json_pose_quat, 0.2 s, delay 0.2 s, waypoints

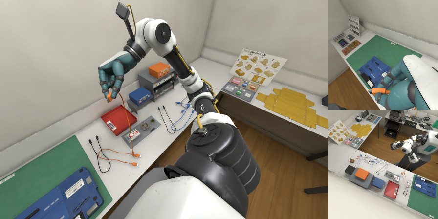R 335 -154 531, -48 65 -59, 85 50 -15, 0, tips 13 34 124, 16 53 126, 6 45 63, -10 42 56, -22 41 51. Base. Head -50 48. Camera 42 -65 748, 43 -51 -75, -77 -64 0
{"arm": {"position": [0.335, -0.154, 0.531], "rotation": [0.421, -0.470, -0.758, -0.165], "gripper": 0.000, "thumb": [0.013, 0.034, 0.124], "index": [0.016, 0.053, 0.126], "middle": [0.006, 0.045, 0.063], "ring": [-0.010, 0.042, 0.056], "little": [-0.022, 0.041, 0.051]}, "base": [0.000, 0.000, 0.000], "head": [-0.871, 0.838]}

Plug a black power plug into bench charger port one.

{"arm": {"position": [0.335, -0.164, 0.507], "rotation": [0.423, -0.472, -0.758, -0.154], "thumb": [0.019, 0.061, 0.113], "index": [0.021, 0.027, 0.112], "middle": [0.006, 0.044, 0.063], "ring": [-0.010, 0.041, 0.057], "little": [-0.021, 0.040, 0.052]}, "head": [-0.868, 0.839]}
